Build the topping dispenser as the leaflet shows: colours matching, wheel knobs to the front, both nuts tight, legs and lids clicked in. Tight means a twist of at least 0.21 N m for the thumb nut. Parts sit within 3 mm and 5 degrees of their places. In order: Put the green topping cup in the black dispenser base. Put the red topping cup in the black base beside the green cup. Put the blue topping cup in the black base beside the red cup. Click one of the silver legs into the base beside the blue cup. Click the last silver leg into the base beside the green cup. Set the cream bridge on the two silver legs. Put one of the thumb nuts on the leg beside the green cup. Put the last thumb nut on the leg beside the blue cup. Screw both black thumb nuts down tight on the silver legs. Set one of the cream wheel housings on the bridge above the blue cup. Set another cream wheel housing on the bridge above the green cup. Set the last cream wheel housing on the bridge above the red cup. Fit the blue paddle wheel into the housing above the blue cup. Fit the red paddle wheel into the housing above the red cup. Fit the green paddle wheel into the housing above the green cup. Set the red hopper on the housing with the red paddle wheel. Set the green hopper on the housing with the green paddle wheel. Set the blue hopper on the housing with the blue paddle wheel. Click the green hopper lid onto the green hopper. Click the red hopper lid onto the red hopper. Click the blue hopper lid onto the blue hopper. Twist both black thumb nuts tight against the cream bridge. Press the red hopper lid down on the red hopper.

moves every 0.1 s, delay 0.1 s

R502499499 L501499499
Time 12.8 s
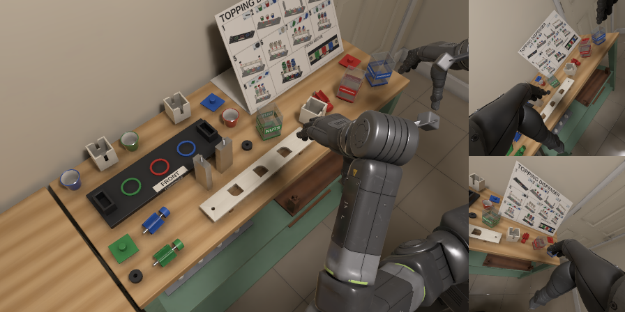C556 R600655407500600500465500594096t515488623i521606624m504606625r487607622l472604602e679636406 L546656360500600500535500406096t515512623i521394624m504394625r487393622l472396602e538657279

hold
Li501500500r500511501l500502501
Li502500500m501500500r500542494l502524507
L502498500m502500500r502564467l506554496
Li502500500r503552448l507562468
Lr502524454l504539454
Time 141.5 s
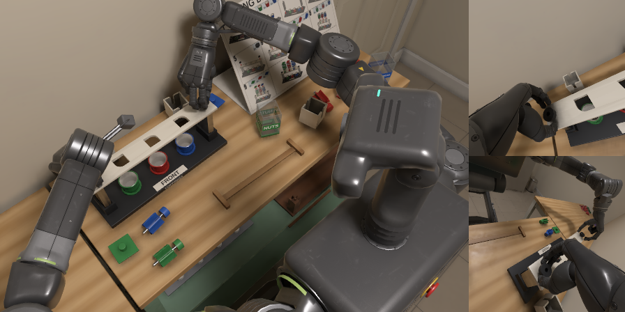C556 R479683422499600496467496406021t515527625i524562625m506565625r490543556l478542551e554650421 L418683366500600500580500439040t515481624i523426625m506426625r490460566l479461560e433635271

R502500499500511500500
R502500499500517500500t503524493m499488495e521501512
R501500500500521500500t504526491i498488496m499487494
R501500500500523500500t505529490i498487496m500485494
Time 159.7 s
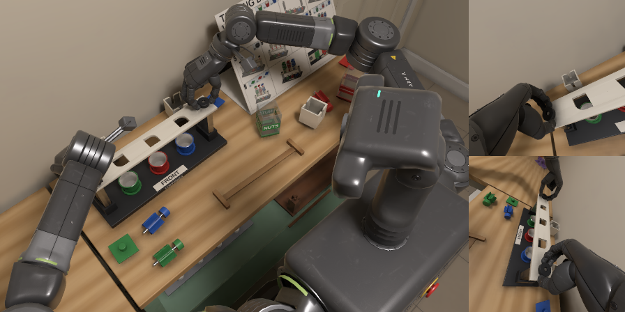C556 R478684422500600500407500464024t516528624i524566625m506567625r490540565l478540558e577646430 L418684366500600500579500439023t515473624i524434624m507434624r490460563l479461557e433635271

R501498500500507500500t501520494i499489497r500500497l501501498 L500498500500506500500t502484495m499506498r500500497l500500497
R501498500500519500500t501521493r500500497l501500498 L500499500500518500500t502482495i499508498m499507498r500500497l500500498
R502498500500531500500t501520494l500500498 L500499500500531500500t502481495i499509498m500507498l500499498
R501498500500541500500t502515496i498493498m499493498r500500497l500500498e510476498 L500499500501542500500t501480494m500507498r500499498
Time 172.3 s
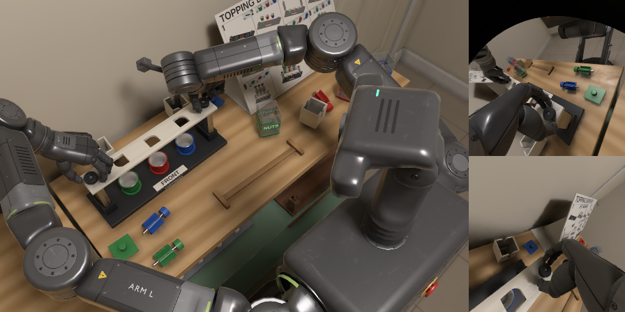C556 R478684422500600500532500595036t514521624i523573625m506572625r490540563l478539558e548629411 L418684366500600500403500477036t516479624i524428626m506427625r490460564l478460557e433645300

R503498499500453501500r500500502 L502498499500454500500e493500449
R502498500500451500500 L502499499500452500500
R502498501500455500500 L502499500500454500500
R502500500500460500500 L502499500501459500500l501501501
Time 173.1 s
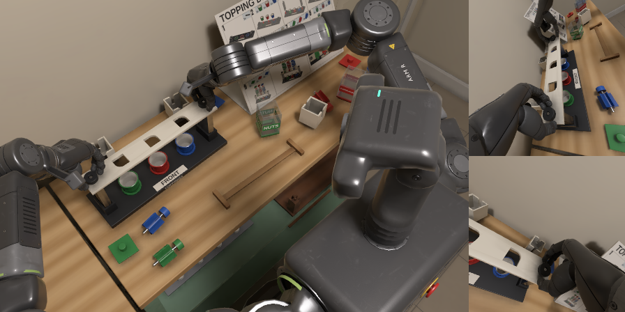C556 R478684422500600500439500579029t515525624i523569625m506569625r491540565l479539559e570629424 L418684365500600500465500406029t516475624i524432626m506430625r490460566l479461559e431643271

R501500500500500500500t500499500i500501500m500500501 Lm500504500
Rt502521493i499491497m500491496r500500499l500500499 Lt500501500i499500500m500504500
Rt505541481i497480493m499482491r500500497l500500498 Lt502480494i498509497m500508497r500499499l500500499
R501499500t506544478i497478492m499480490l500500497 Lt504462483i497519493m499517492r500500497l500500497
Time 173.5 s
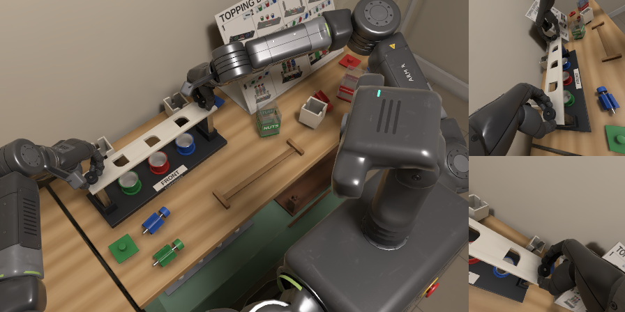C556 R478684422500600500439500579023t515528624i524566625m506565625r491540565l479539559e570629424 L418684365500600500465500406025t515474624i524434625m506434625r490460566l479461559e431643271

Rt505538482i497480493m499483492r500500497 Lt504464484
Rt507542479i497478492m499480491r500500497l501501497 Lt504466485r500500497
R501498501500505500500t508543477i497478491m499479490 L501498501500505500500t503468486r500500497l501499498
R501499501500515500500r499500497l501501498 L501499501500514500500t503470488i498517495m501515494l501499498
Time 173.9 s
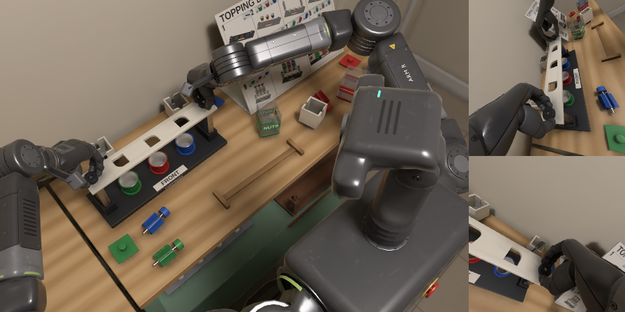C556 R478684421500600500439500579021t513529623i523565625m504565624r491540561l479540555e570629424 L418684365500600500465500406020t516470624i524435625m505435625r490460562l479460556e431644271

R501499501500525500500t508539482i498480493m501482492r499500497l500500498 L501499501500524500500t502473489i498516495m501513494r500500497l501499498
R501499501500533500500t508535485i498482494m503485494l500500498 L501499500500532500500t501471489r500500497l500500498
R501499500500537500500t508531487i497485495m503489495r500501498l500500498e469495483 L502499500500537500500t499471488i497517494l500500498
R501499500500539500500t510526490i496488496m501491496l500501498 L503499499500539500500
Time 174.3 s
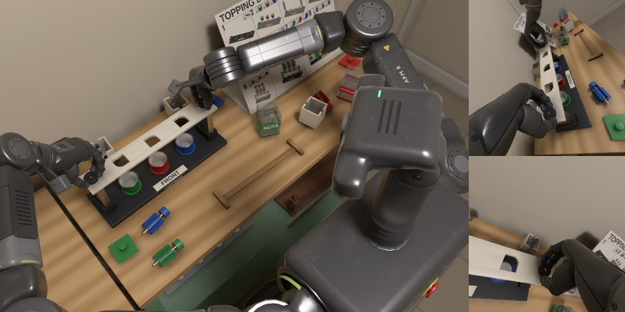C556 R478684422500600500461500592019t510529623i525563625m504563624r490540558l479540553e565628421 L417684366500600500443500418020t520471624i524435625m506436624r490460560l479459554e431645278

R501499500500538500500t512521493i497492497m500492496r500501499 L502499500500538500500t494472489m500511495r500499498l500499498e505497542
R502499501500538500500t512518495i498493498m499492497r500501499l500501499 L501498500500538501500t492474490i498515495m500511496
R503499501500536500500m499490496r500501499 L501498500500536501500t489476491
R503499501500533500500t514523492i497491497m499487495e474506483 L501498500500532501500t486477491r499499499
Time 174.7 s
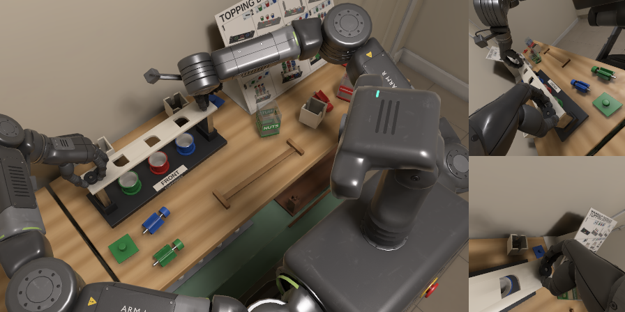C556 R477684422499600500515500599021t512529623i525563625m507567625r490541557l478541551e550628413 L418684366500600500408500461017t526468623i523435625m505436624r490459557l478459551e432645296

R504499499500524499500t502512497i499496499m500493498 L502498500499524500500t493489497i499508498m501505498r500499500
Rt495500500i501500500m501501501r500499500 L501498501t500501500i500498500m500501499r500500501
Rt495499500i501500500m500502500 L501498502500505501500t500503500i500497500m500500499r500501501
R502499500500501500500t497499500i500501500m500502500 Lt499503500i500497500m500499499
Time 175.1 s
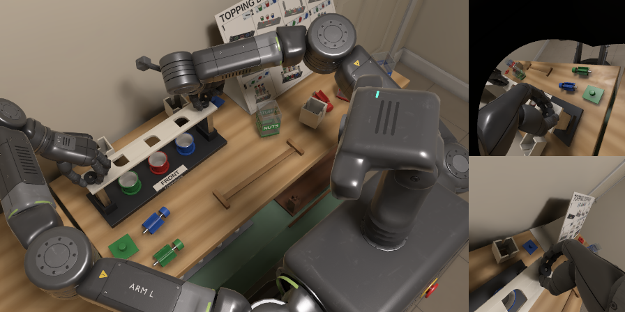C556 R478684422500600500541500591024t511527624i525564625m507567625r490541556l478541551e546629410 L418684365501600500401501486018t528468623i524435625m505435625r490459557l478458551e434645303

R502499499t498499499i499502499m500503499 L502498500500500501500t498503500i499497500m500499499
Rt499498499i499503500m500503500 Lt498503500i499497500m500498500
Rt502494500i499507500m500505500r500500503l500499503 Lt494508501i500495500m500494501r500500502l500501503
Rt504495501i499508501m500502501r500499504 Lt490509501m501495501r500499505
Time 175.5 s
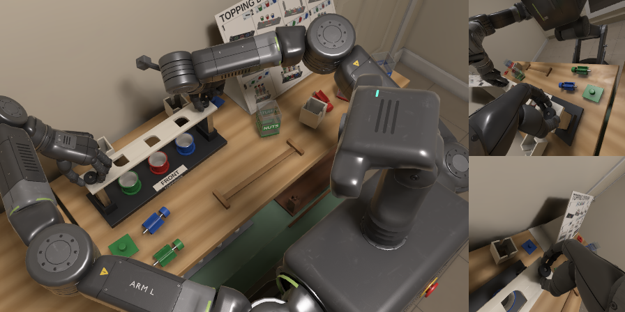C556 R478684422500600500541500591029t509525623i525567625m507571625r490541556l478541551e546629410 L418684366500600500401500487025t526472623i523432625m505433624r490460557l478459551e434645303

Rt505497501i499505500m500501500r500499507l501498504 Lt491506501m501496501l501503504
Ri500501500l501499504 Lt494502500r500501504l501501504
Rt502500500i500499500r500500504l500500503 Lr500501503l500501504
Rr500501503l500500503 Lt498499500r500501503
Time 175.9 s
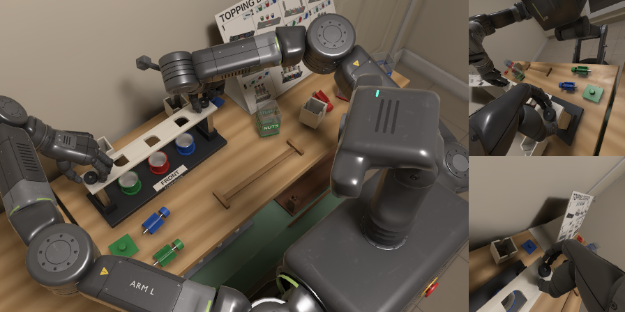C556 R478684422500600500541500591036t514521624i524573625m507572625r490540563l479539556e546629410 L418684366500600500401500487036t517479624i524428625m506428625r490460563l479461556e434645303

Rt501500500r500500502 Ll500500502
Rl500500502
Rl500500501 Lr500499501l501500501
R502497500 L501497500
R502490500 L501490500
R502481500500499500500t500497500i500504500m500503500 L502482501t500503500i500496500m500496500
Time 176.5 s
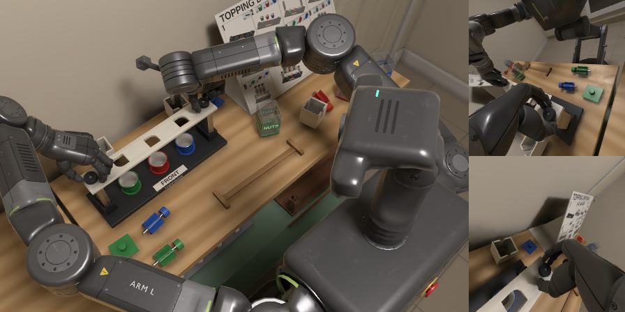C556 R478684422500600500541500591036t515521624i524572625m507572625r490540566l478539559e546629410 L418684365500600500401500486035t515478624i524428625m506428625r490460566l479461559e434645303

R504479500500495500500t500491500i500509500m500509500 L501479504502497501500t500509500i500491500m500491500
R507483501500491500500t500486500i500514500m500514500 L500482509504493501500t500514500i500486500m500486500
R509490501500485500500t500487500i500513500m500513500 L497489520506487501500t500514500i500487500m500487500
R510494502500481500500i500508500e521492512 L496496532507484502500t500509500
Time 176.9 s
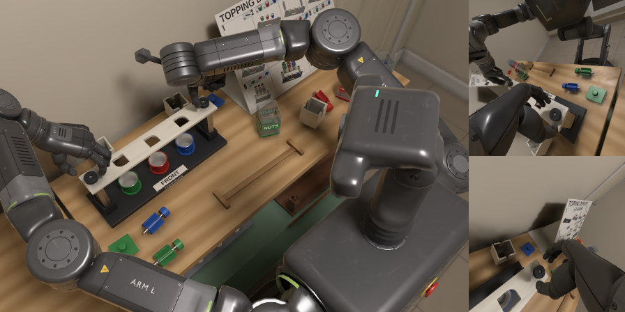C556 R479677422500600500534500594057t515511624i524583625m507583625r490540566l478539559e550625411 L417677368499600503402500481056t515488624i524417625m506417625r490460566l479461559e435642305

R511496502499478500500e526492514 L494504543508482503500
R513498503499478500500 L493510548508482504500
R515499502500478500500 L492517549509481504500
R516498502500479500500 L492522547509482504500
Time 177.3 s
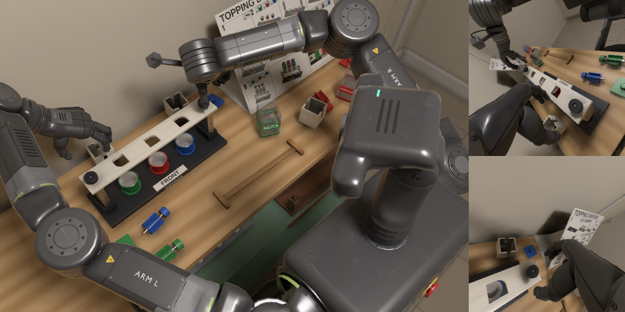C556 R482676423500600499510500599068t515506624i524588625m507588625r490540566l478539559e557623415 L414679382495599511408499462068t515495624i524412625m506412625r490460566l479461559e437643311

R518498502500479500500 L494526537508483504500e502512506
R519499502500478500500 L496527528507485504500
R521500502500478500500 L499524515505489504500
R522501502500478500500 L500520507503494503500
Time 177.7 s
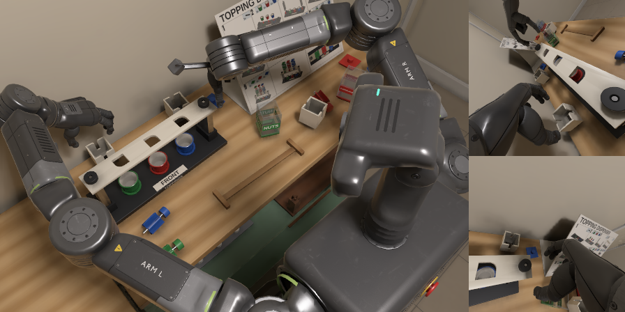C556 R489676424500600500478500598068t515505624i524588625m507588625r490540566l478539559e573623423 L411689398486597519420500440068t515495624i524412625m506412625r490460566l479461559e438648314

R523501503500479500500e539505512 L501512502
R523502504499479500500e540507511
R524502504499478500500e540508509
R524502504500478500500
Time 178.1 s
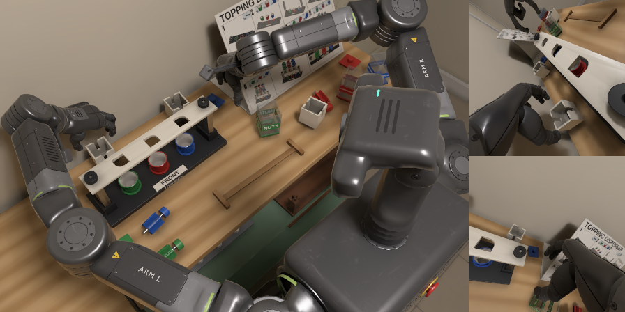C556 R498677425501600500452501588068t515505624i524588625m507588625r490540566l478539559e588626427 L411694399484597520422499438068t515495624i524412625m506412625r490460566l479461559e437650312

R525503504500478500500
R525503504500479501500
R526504504499479500500
R527504504500479500500
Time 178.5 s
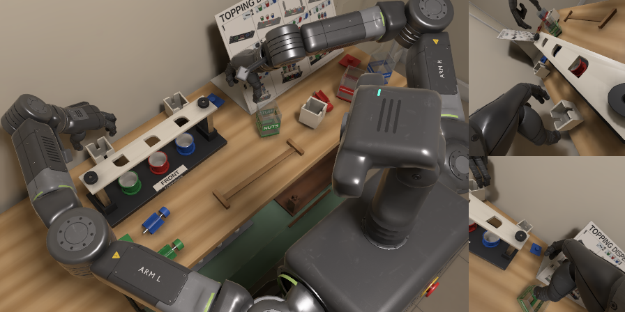C556 R505678427500600500431500573068t515505624i524588625m507588625r490540566l478539559e600630429 L411694399484597520422499438068t515495624i524412625m506412625r490460566l479461559e437650312

R527504504500478500500
R526504503500478500500
R526505503500478500500
R526505503500478500500
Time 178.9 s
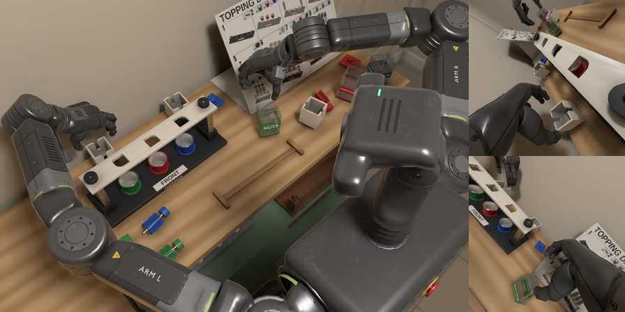C556 R515680428500600500414500550068t515505624i524588625m507588625r490540566l478539559e615636429 L411694400484597520422499438068t515495624i524412625m506412625r490460566l479461559e437650312

R526505504500478500500e530511492
R526505504500478500500
R525505504500479500500
R525506503500478500500
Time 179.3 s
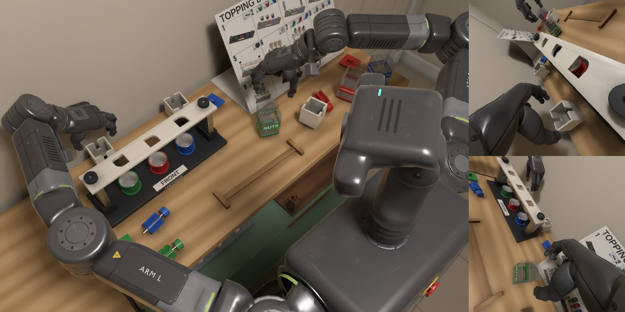C556 R526683430500600500402500521068t515505624i524588625m507588625r490540566l478539559e629642425 L411694400484597520422499438068t515495624i524412625m506412625r490460566l479461559e437650313

R525506503500478500500
R524505503500478500500
R523505503500478500500
R522505503500478499500
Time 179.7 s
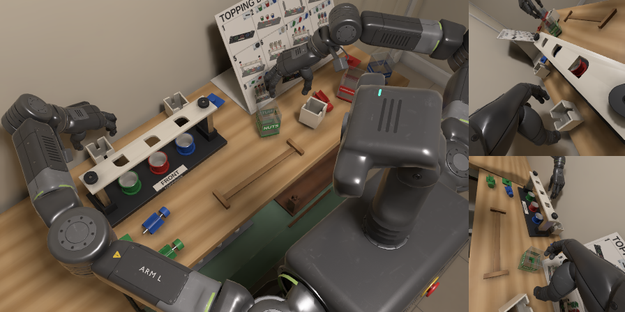C556 R535685432500600500400500492068t515505624i524588625m507588625r490540566l478539559e636647423 L411694400483597520422499438068t515495624i524412625m506412625r490460566l479461559e437650313

R521506503500478499500
R520506502500478500500
R518505502501478500500
R518505502501478500500
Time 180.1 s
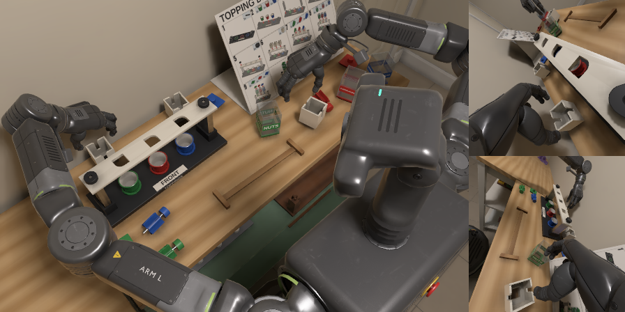C556 R543688433500600500407500464068t515505624i524588625m507588625r490540566l478539559e638649422 L411694400483597520422499438068t515495624i524412625m506412625r490460566l479461559e437650313

R516505501500478500500
R515505501500478500500
R512505501500478500500e491498505
R511505501501478499500
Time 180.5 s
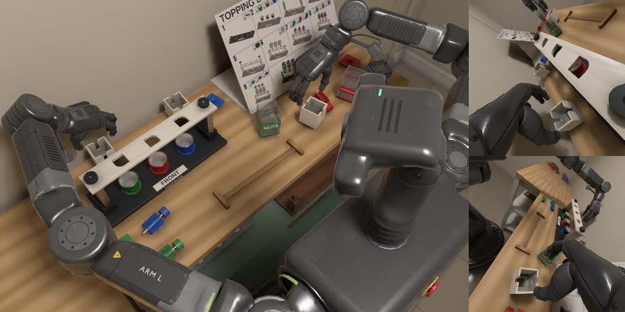C556 R549690434500600500418500442068t515505624i524588625m507588625r490540566l478539559e637650422 L411694400483597520422499438068t515495624i524412625m506412625r490460566l479461559e437650313

R509504500500480499500
R508503500500482500500
R506504500500486500500
R505505500500491500500
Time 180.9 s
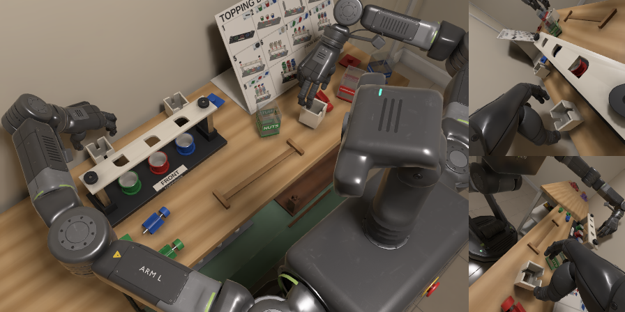C556 R553692435500600500439500421068t515505624i524588625m507588625r490540566l478539559e634650424 L411694400483597520422499438068t515495624i524412625m506412625r490460566l479461559e438650313

hold
hold
hold
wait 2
L500499498
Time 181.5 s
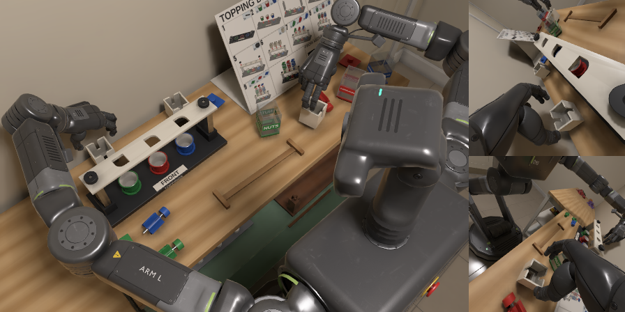C556 R554694435500600500443500418068t515505624i524588625m507588625r490540566l478539559e633650424 L411694400483597520422499438068t515495624i524412625m506412625r490460566l479461559e437650313

R499499498 L499499498
hold
R499499498500499500500
hold
hold
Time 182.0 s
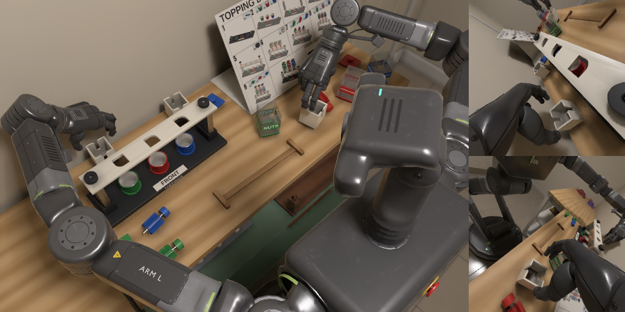C556 R553694435500600500444500417068t515505624i524588625m507588625r490540566l478539559e633650424 L411694399483597520422499438068t515495624i524412625m506412625r490460566l479461559e438650313

R500506500
R500513500
R501517500
R501515499
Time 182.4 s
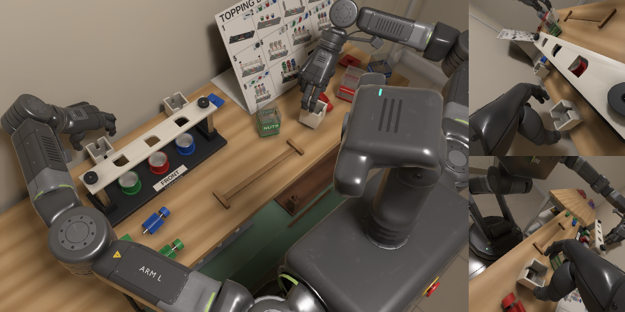C556 R553697435500600500444500417068t515505624i524588625m507588625r490540566l478539559e633652424 L411694399483597520422499438068t515495624i524412625m506412625r490460566l479461559e438650313

R500514499
R500514498t500504500i500497500m500497500
R500514499t500507500i500495500m500495500
R500512499i500495500
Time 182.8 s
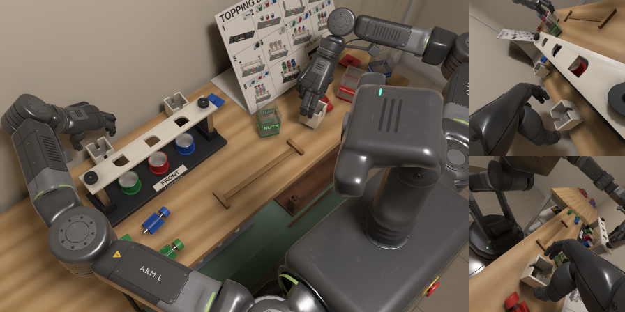C556 R553703435500600500444500417065t515507624i524587625m507587625r490540566l478539559e633653424 L411694399483597520422499438068t515495624i524412625m506412625r490460566l479461559e438650313

R500507499t500505500i500495500m500495500
Rt500504500i500495500m500495500
Rt500504500i500495500m500495500
Rt500504500i500495500m500495500
